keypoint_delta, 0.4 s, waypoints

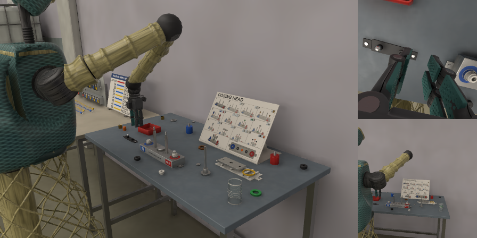R -261 552 1712, 1 100 -2, 60 -2 -80, 30. Base. Camera 668, -1 30 95, 100 4 0

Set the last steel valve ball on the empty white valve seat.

R443550575499501501499501501 B500500500
